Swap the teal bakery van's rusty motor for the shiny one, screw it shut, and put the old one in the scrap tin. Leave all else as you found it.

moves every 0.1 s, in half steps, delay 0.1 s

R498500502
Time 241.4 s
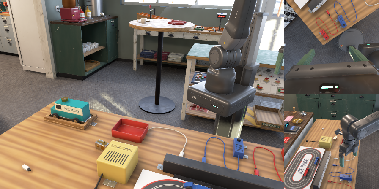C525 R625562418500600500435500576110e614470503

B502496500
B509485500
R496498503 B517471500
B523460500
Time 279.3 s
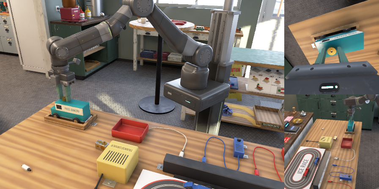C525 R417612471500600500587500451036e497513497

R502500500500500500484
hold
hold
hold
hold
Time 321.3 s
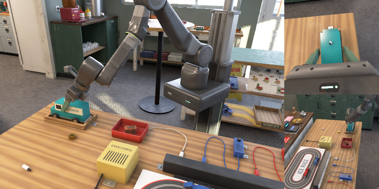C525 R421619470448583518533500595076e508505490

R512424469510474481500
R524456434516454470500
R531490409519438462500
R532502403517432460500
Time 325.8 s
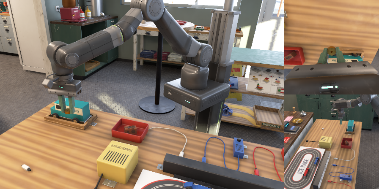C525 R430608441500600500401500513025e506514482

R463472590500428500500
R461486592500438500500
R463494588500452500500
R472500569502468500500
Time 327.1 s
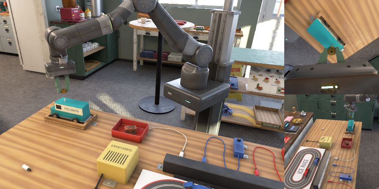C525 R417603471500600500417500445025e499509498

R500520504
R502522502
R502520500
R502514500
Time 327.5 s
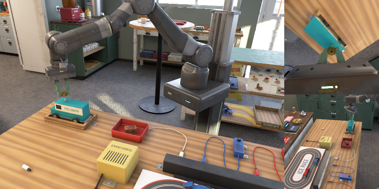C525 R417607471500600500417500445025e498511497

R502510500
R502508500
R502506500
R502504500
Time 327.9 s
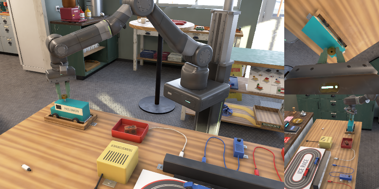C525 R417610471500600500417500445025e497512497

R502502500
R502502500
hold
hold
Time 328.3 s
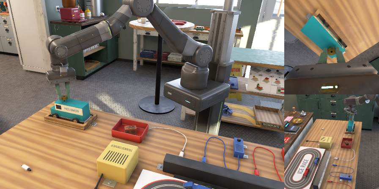C525 R417611471500600500417500445025e497512497

hold
R504502500
R504504500
R502506500
R502506500500506500500
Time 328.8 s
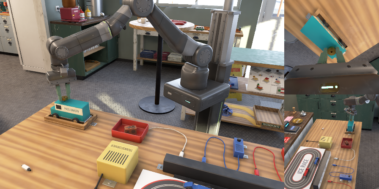C525 R417612471500600500417500445025e497513497

R502504500500546500500
R502504500500588500500
R502504500500606500500
R502504500500608500500
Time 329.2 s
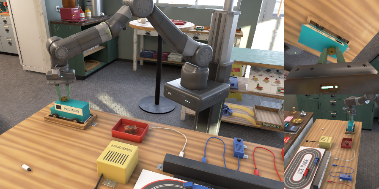C525 R417612471500600500401500486025e497513496

R502504500500608500500
R502504500500610500500
R502504500500610500500
R502504500500610500500
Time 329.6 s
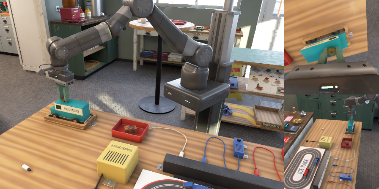C525 R417612471500600500422500563025e497513496

R502504500500610500500
R504504500500610500500
R504504500500610500500
R504504500500610500500
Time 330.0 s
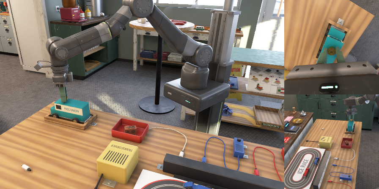C525 R417612471500600500494500600025e497513496

R502504500500610500500
R502504500500608500500
R502504500500608500500
R502504500500610500500
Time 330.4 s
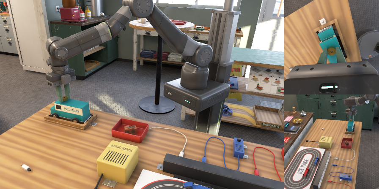C525 R417612471500600500569500572025e497513496

R502504500500610502500
R502504500500610502500
R502504500500610500500
R502504500500610500500
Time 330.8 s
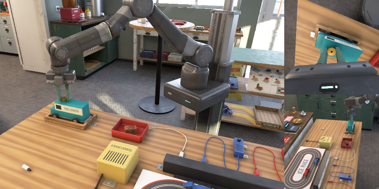C525 R417612471500600500600500498025e497513496

R502504500500610500500
R502504500500602500500
R502504500500564500500
hold
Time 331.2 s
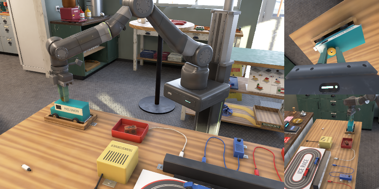C525 R417613471500600500571500430025e496513496

R502504500500504500500
hold
R502498500
hold
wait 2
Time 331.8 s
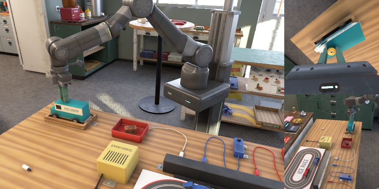C525 R417612471500600500568500427025e497513496

R502498500500500500511
hold
hold
hold
R502500500500496500500
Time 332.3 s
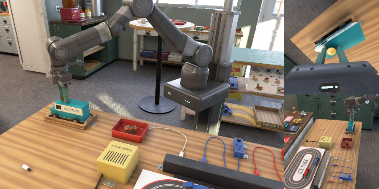C525 R417612471500600500568500427036e497513496

R502500500500462500500
R502502500500420502500
R502500500500396502500
R502498500500390500500
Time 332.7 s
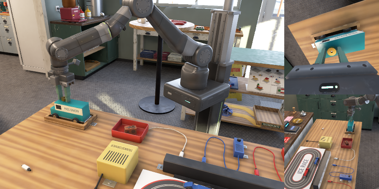C525 R417613471500600500592500460036e497513496

R502496502500390500500
R502496502500390500500
R502496500500390500500
R502498500500390500500
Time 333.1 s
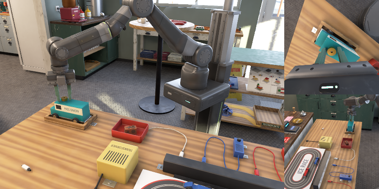C525 R417613471500600500591500542036e497513497

R504500500500388500500
R504498500500388500500
R502498500500390500500
R502498500500390500500
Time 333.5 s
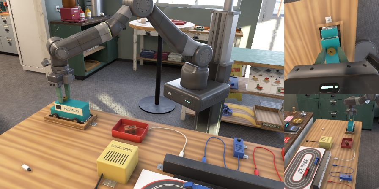C525 R417613471500600500528500596036e497513497

R502498500500390500500
R502498500500390500500
R502498500500390500500
R502498500500390500500
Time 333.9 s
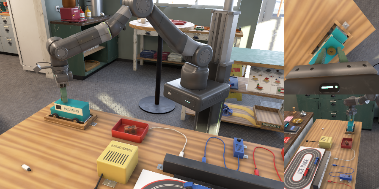C525 R417613471500600500447501585036e497513497

R502498500500390502500
R502498500500388502500
R504498500500388500500
R502498500500390500500
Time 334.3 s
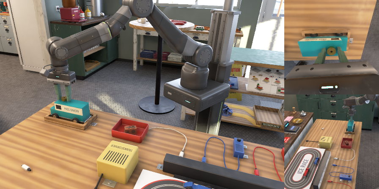C525 R417613471500600500401500517036e497513497

R502498500500390500500
R502498500500390502500
R502498500500390502500
R504498500500390500500
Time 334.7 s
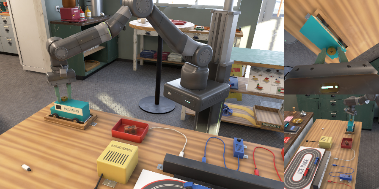C525 R417613471500600500422500438036e496513497

R502498500500390500500
R502500500500392500500
R502498500500426500500
R502498500500472502500
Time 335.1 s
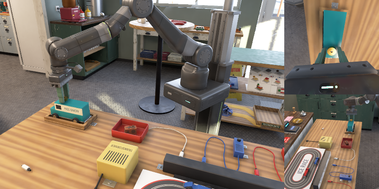C525 R417613471501600500490500400036e496513496

hold
R504498500500500500500
hold
R502498500500500500484
hold
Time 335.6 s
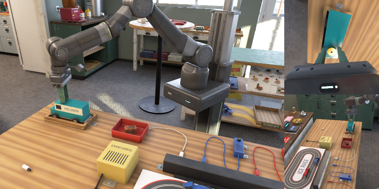C525 R417613471500600500496500400036e497513496

hold
hold
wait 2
R502498502500504500494
R502500502500538500500
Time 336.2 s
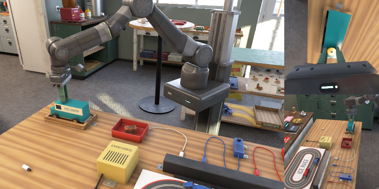C525 R417613471500600500496500400025e497513496

R502502500500582500500
R502502500500606500500
R502502500500610500500
R502502500500610500500
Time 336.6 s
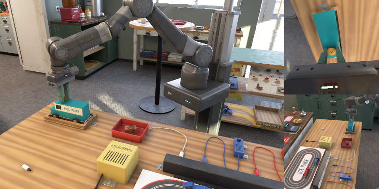C525 R417613471500600500447500415025e497513496

R502502502500612500500
R502502502500612500500
R502502502500612500500
R502502500500612500500
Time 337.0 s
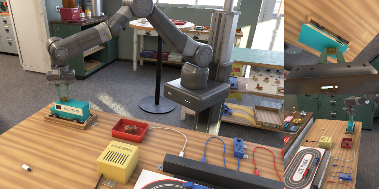C525 R417613471500600500401500483025e496513497

R502502500500610500500
R502502500500610500500
R502502502500612500500
R502502502500612500500
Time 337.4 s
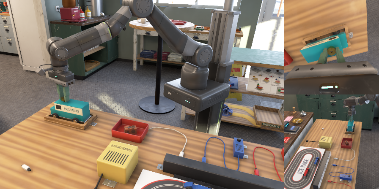C525 R417613471500600500422500563025e497513496

R502502502500612500500
R502502500500610500500
R502502500500610500500
R502502500500612500500
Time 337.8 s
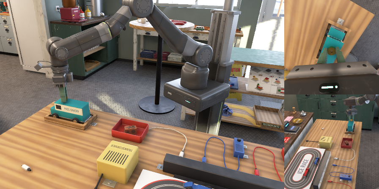C525 R417613471500600500485500599025e497513497

R502502500500612500500
R502504502500610500500
R502504502500610500500
R502504500500612500500
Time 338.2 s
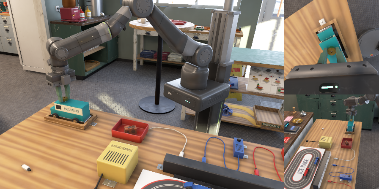C525 R417613471500600500572500570025e497513496

R502504500500612500500
R502504500500612500500
R502504500500612500500
R502504500500610500500
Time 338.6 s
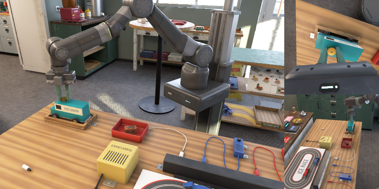C525 R417613471500600500600500492025e496513496

R502504500500608500500
R502504502500574500500
R502504502500528500500
hold
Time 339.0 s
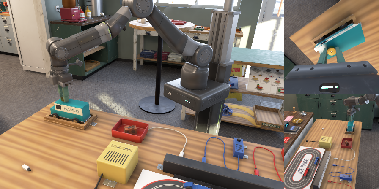C525 R417613471500600500569500428025e496514496

hold
R502498500
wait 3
R502498500500500500511
hold
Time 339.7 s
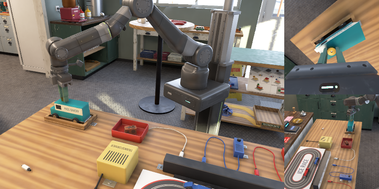C525 R417613471500600500567500426025e497513496

hold
hold
R502500500500490500500
R502500502500448500500
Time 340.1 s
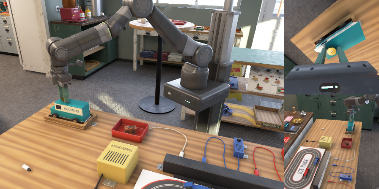C525 R417613471500600500568500427036e496513496

R502500502500408500500
R504500500500394500500
R504498500500390500500
R502496500500388500500
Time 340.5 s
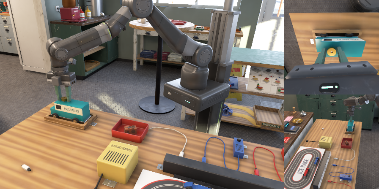C525 R417613471500600500599500485036e496514496

R502496500500390500500
R502498500500390500500
R502498500500390500500
R502498500500390500500
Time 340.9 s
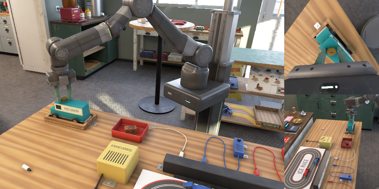C525 R417613471500600500576500564036e497513496

R502498500500390500500
R502498500500390500500
R502498500500390500500
R502498500500388500500
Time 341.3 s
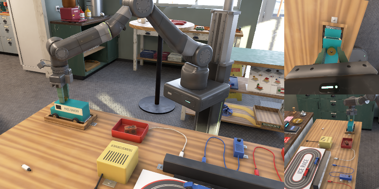C525 R417613471500600500503500600036e497513496

R502500500500388500500
R502500500500390500500
R502498500500390500500
R504498500500390500500
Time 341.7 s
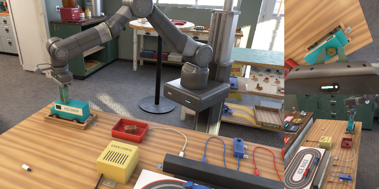C525 R417613471500600500427500568036e496513497

R504498500500390500500
R502498500500390500500
R502498500500390500500
R502498500500390500500
